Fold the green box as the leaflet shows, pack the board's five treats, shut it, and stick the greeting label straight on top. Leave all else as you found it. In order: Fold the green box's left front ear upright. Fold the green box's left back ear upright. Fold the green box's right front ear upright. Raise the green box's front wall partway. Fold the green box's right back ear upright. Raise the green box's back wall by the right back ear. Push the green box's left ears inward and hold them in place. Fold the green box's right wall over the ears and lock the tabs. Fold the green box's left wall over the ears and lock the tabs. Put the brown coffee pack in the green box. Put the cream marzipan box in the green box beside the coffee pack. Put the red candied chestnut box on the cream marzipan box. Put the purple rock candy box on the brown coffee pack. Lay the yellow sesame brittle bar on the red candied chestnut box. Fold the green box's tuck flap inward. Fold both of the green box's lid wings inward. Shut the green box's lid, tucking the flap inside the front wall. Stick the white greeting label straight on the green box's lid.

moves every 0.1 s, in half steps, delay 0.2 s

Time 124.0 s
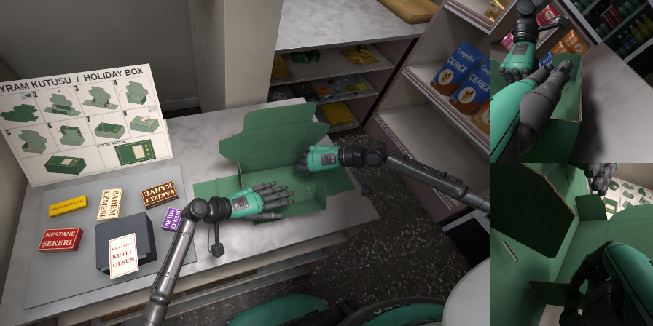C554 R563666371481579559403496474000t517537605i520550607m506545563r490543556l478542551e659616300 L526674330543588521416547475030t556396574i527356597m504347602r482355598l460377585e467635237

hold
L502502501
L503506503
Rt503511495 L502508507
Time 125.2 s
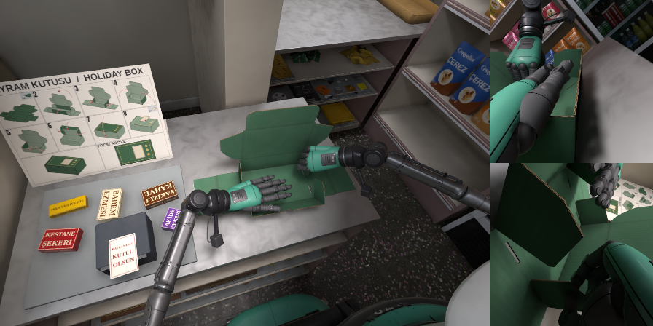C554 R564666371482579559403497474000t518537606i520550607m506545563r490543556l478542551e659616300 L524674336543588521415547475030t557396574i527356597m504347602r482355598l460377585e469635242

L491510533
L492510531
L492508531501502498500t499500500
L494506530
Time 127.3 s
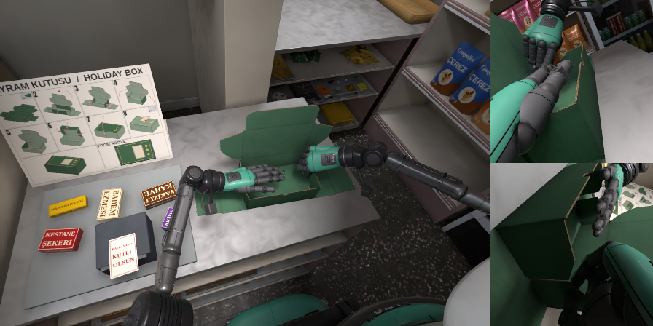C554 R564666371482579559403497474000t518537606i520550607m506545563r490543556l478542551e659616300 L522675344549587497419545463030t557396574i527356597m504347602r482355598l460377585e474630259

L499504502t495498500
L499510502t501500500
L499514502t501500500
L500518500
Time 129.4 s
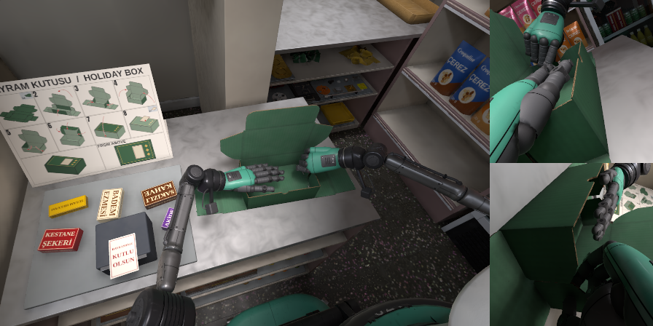C554 R564668371482579559403497474003t518532606i519556607m506545564r490543556l478542551e659617299 L522676346547588498418543463030t557396574i527356597m504347602r482355598l460377585e475630260

R498502506t498491502m500500505r500498504
Rt499497499i499507500m500500505l501500504 Lt498500500
Rm500501506l500500502 Lt496499500
Rm500501507r500500502 Lt495498500
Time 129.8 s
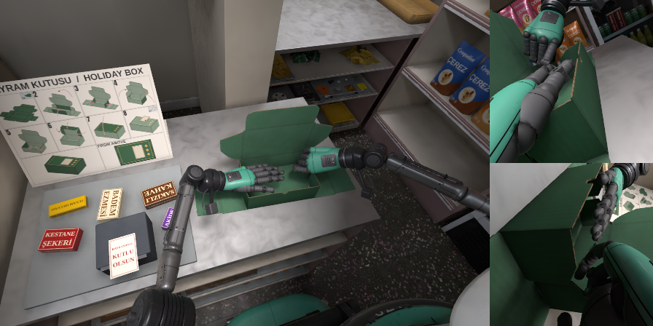C554 R564667371482579559403497474030t515515610i516578607m506543569r490539563l479539558e659616299 L522676346547588498418543463031t558398575i527356597m504347602r482355598l460377585e475630260

Rt501500499m499501507r500501501l500500501 Lt498499500
Rm499502508r500501501 Lt501501500
Rm499501507r500501501 Lt503502500
Rm500501506
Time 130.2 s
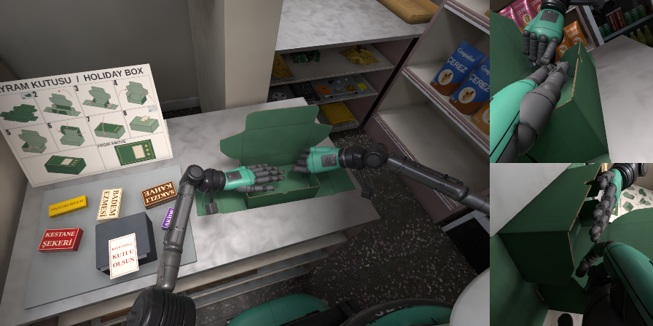C554 R564666370481579559403496474031t515515608i516578607m506543573r490539565l478539559e659616299 L522676346547588498418543463029t553395574i527356597m504347602r482355598l460377585e475630261

R501506509 L503540491t502501500
R501494509 Lt502501500
R503482511 L503540491497500495500t503501500
R503468509m500500502
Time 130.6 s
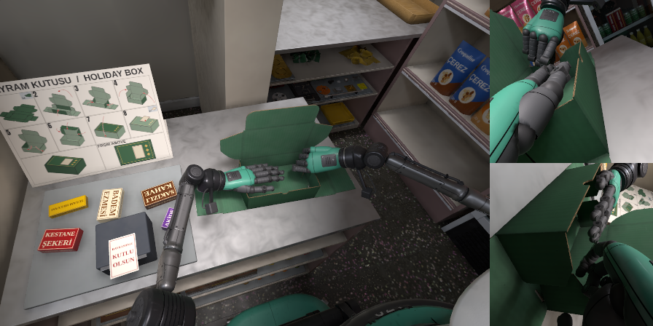C554 R564666370481579559403496474031t516515607i516578607m506544577r490540566l479539560e659616299 L522676346547588498418543463030t554396574i527356597m504347602r482355598l460377585e475630261

R518458508496500501500m500499496
R545450511490502499500m500499495 Lt503501501
R570460513476504496500
R587484512456506494500 Lt501500501
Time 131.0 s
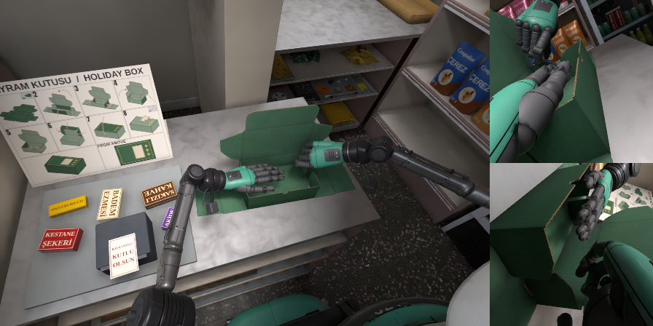C554 R567659372482580557403496475031t516515607i516578607m506544578r490540566l479539560e663612300 L522676346547588498417543463030t555396574i527356597m504347602r482355598l460377585e475630261

R593506512440510490500m500500499 Lt501500500
R593514512434510490500
R587530510437510492500 Lt501501500
R573560510448508493500 Lt501501501
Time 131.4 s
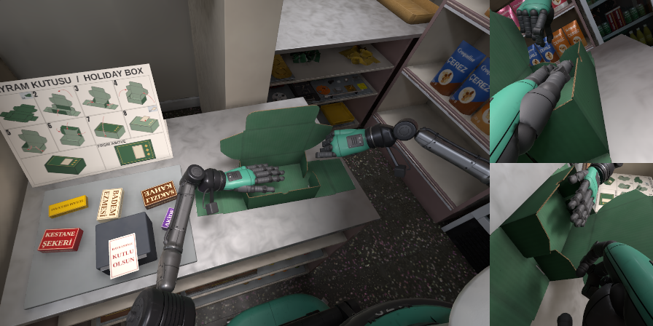C554 R582656372487592536402494480031t516515607i516578607m506544575r490540566l479539560e665607300 L522676346547588498417543464030t557396574i527356597m504347602r482355598l460377585e475630260

R551582506462506494500 Lt500500501
R523582506 Lt499500501
R505564504
R497546503
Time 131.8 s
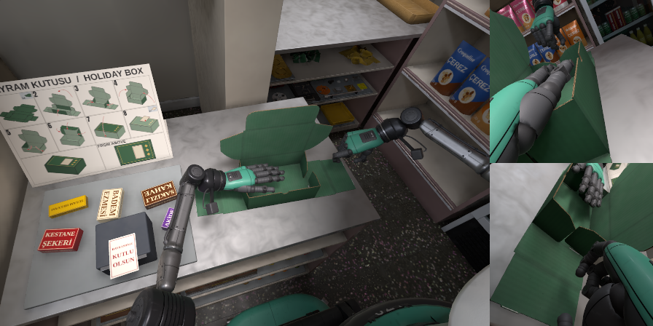C554 R598668372492600500401492489031t516515607i516578607m506544574r490540566l479539560e659610304 L522676346547589498417543464030t558397574i527356597m504347602r482355598l460377585e475630260

R499528504 Lt499500500
R499514504
Lt499500500
hold
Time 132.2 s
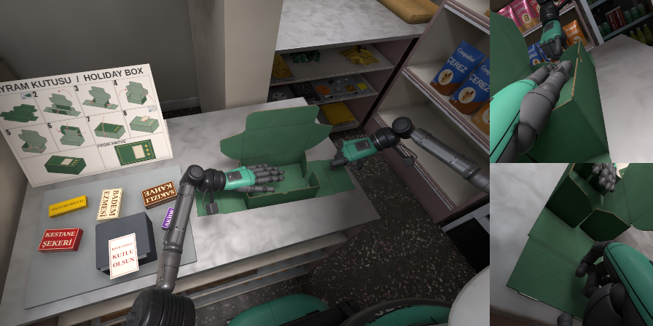C554 R599675372493600499401493489031t516515607i516578607m506544574r490540566l479539560e657612304 L522676346547588498417543463030t556396575i527356597m504347602r482355598l460377585e475630260

Lt499499500
R497504501498500499500
R497508501 Lt500500501
R497512501498498499500 Lt500501501
R499512502500498500500 Lt501501501
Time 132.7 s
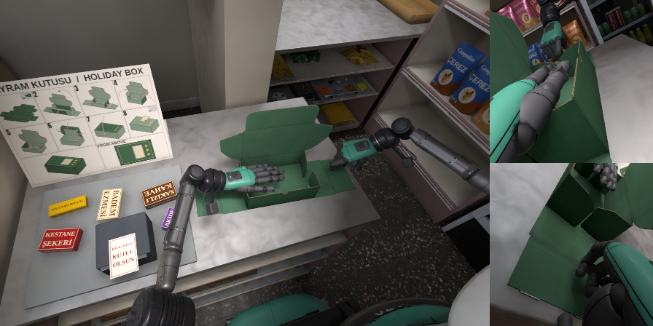C554 R599676371493600499401493489031t516515607i516578607m506544574r490540566l479539560e657612304 L522676346546589498417543464029t555395574i527356597m504347602r482355598l460377585e475630260

R499510504
R499508504 Lt500500501
R499502504
hold
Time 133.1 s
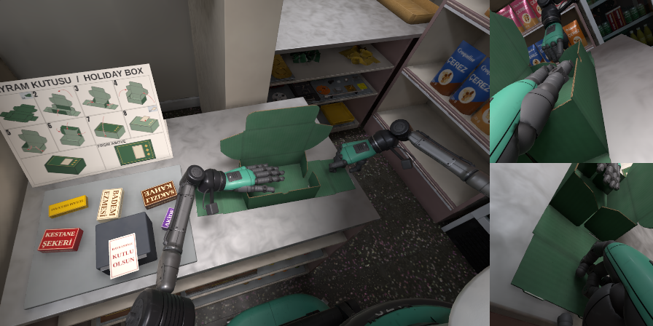C554 R599677371493600499401493488031t516515607i516578607m506544574r490540566l479539560e657613304 L522676346547589498417543463030t556396575i527356597m504347602r482355598l460377585e475630260

Lt499500500
Lt498499500
Lt497499500
hold
R496504505 Lt499500500
R490506505 Lt499500500
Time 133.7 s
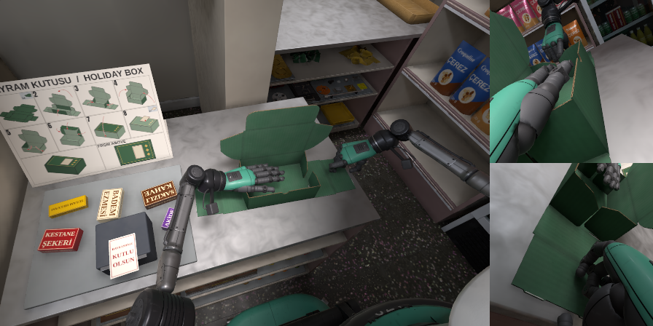C554 R599677371493600499401493488031t516515607i516578607m506544574r490540566l479539560e657613304 L522676346546589498417543463030t556396574i527356597m504347602r482355598l460377585e475630260

R484506503 Lt499500500
R481506500 Lt498500500
R481504500 Lt498499500
R487496500
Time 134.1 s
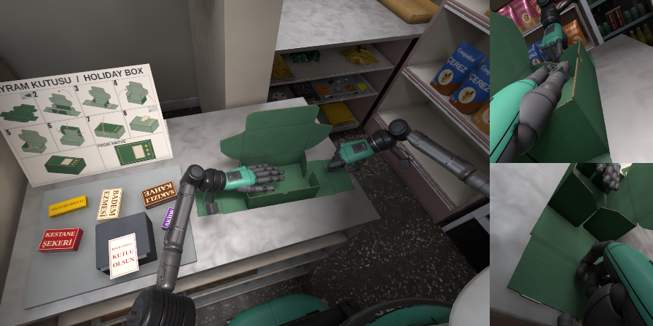C554 R597677371493600499401493488031t516515607i516578607m506544574r490540566l479539560e656613305 L522676346546589498417543463029t553395574i527356597m504347602r482355598l460377585e475630261

R489488501 Lt501500500
R491482501t500502499 Lt502501500
R491474501497500508500 Lt503501500
R489468501495500522500t500503499
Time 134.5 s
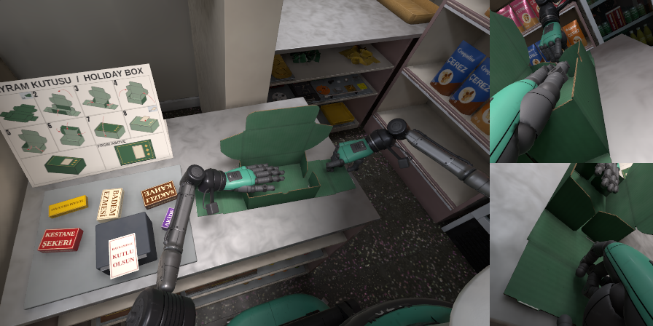C554 R596676371493600499401493488033t516514608i516578607m506544574r490540566l479539560e656613305 L522676346546589498417543463028t552395574i527356597m504347602r482355598l460377585e475630260

R485464499495500534500
R479462499496500539500t500503499 Lt502501501
R473462497495500540500t500504498
R470466496493500540500 Lt502501501
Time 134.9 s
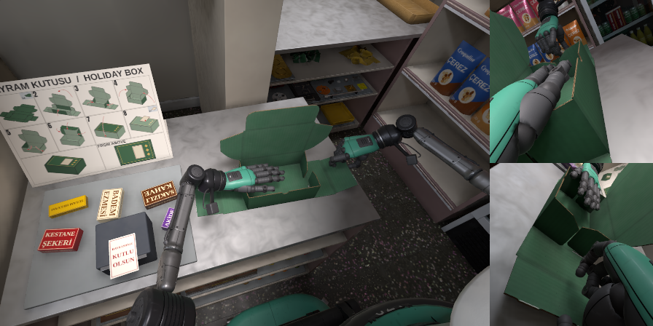C554 R594668371477597498403477489032t516514608i516578607m506544574r490540566l479539560e658613304 L522676346547589498417543463029t555395574i527356597m504347602r482355598l460377585e475630260

R472474497493500540500 Lt501501501
R473482497494500542500 Lt500501501
R478488497494498542500
R484492499493500540500t500499500e476524496
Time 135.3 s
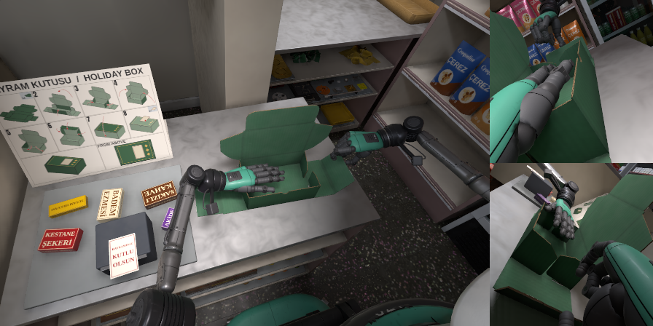C554 R589660369452588495413452490028t516518606i516578607m506544574r490540566l479539560e657616301 L522676346547588498417543463030t557397574i527356597m504347602r482355598l460377585e475630260

R485498501496500530500t500498500e481516500
R485508501499500508500t500498501 Lt500499500
R485512501500500494500t500498501
R491508503501500492500
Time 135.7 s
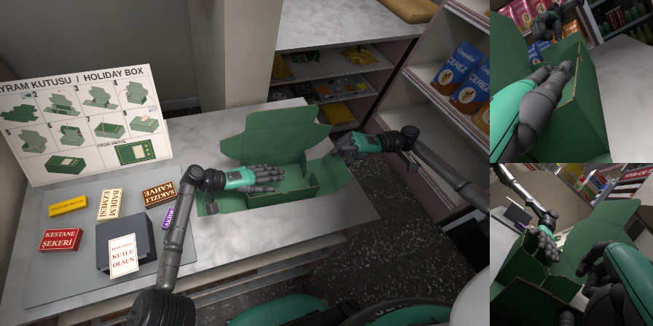C554 R585658369433574492427432491029t516517606i516578607m506544574r490540566l479539560e653621301 L522676346546589498417543463030t556397575i527356597m504347602r482355598l460377585e475630260

Rt500499500 Lt499500500
hold
hold
hold
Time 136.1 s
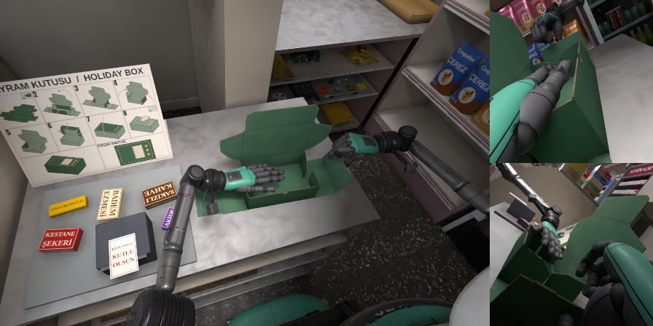C554 R584660368436576493424436491031t516515607i516578607m506544574r490540566l479539560e653621301 L522676346546589498417543463030t556396574i527356597m504347602r482355598l460377585e475630260

Lt499500500
R495502503498500499500t501500500
Lt499499500
hold
hold
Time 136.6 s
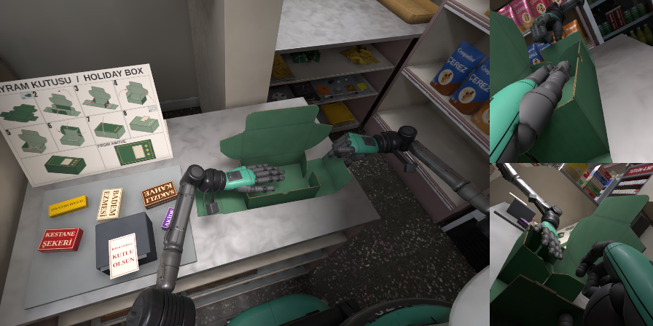C554 R584660368436577492424436491031t516515607i516578607m506544574r490540566l479539560e653621301 L522676346546589498417543463029t554396574i527356597m504347602r482355598l460377585e475630260

Lt501501501
R499504504501500496500t499500500i501496500 Lt502501501
R501506503504500489500i501495500
R502508501508502484500
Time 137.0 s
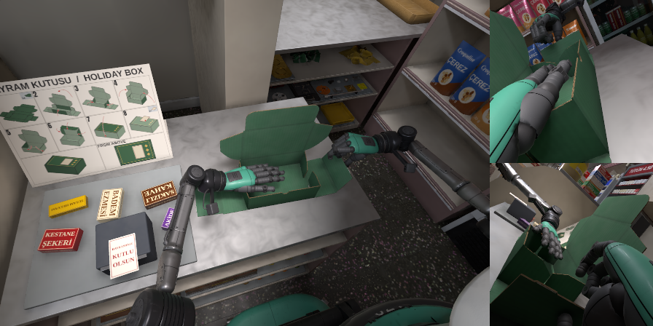C554 R584660368437577493423436491031t516515607i516578607m506544574r490540566l479539560e653621301 L522676346546589498417543463029t556396574i527356597m504347602r482355598l460377585e475630260

R501508503508502482500i500495500 Lt500501501
R503508503508502482500i500495500 Lt499500501
R503508503508502482500i500495500
R504510501508502482500i501495500 Lt497499500
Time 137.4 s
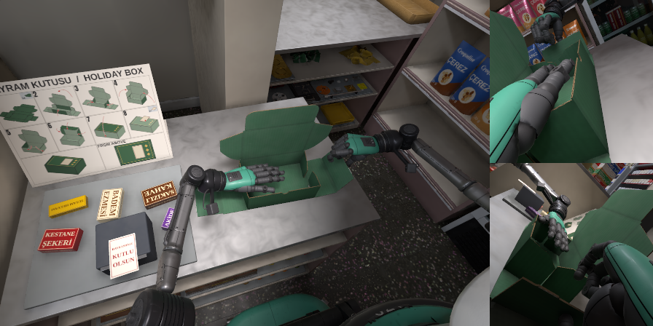C554 R585661368445583497417445489028t515515607i517572607m506544574r490540566l479539560e656619300 L522676346546589498417543463031t559397574i527356597m504347602r482355598l460377585e475630260

R502510501508502482500i501495500 Lt499500500
R502508501508502482500i501495500 Lt498500500
R502508501508502482500i500495500 Lt498500500
R504508501508502482500i500495500
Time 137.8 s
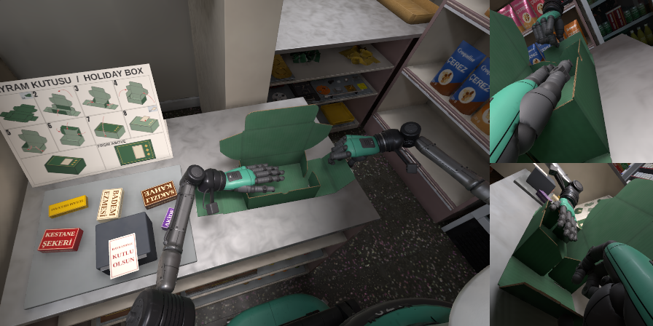C554 R586663368458591504410459486025t515515607i518565608m506544574r490540566l479539560e660616298 L522676346546589498417543463030t556396574i527356597m504347602r482355598l460377585e475630260

R504508501508502482500i500495500
R504508501508502482500i501495500 Lt501500501
R501508503508502482500i501495500 Lt500500501
R501508503508502484500i501495500 Lt500500501
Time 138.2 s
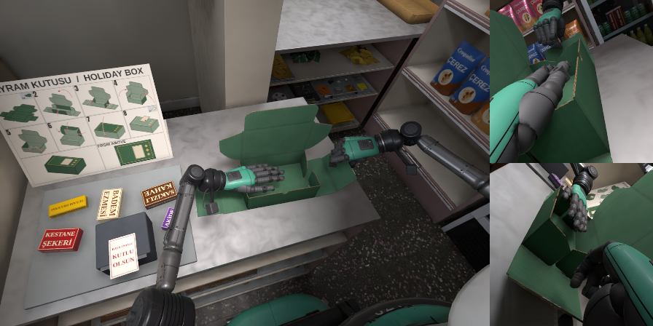C554 R588664367470595510405472486022t515515607i518560608m506544574r490540566l479539560e663613298 L522676346546589498417543463029t554395574i527356597m504347602r482355598l460377585e475630260

Ri500495500 Lt501501500
R499504504501500496500i500495500
R499502504t501502500i500499500 Lt502501500
Rt501504499i501498498m500500499r500500499l500500499
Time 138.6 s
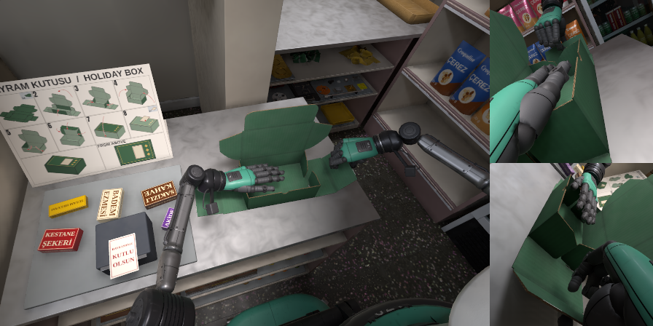C554 R589665367477596514403479485019t515515607i519555608m506544574r490540566l479539560e664612298 L522676346547588498417543463029t554396574i527356597m504347602r482355598l460377585e475630260

Rt501507499i501496497m500500497r500500497l501500497 Lt503501501
Rt501508498i501495496
Rt500506499m500500497r500500497l501501497 Lt500500501
Rt501507498i501494498m500500497r500500497l501500497
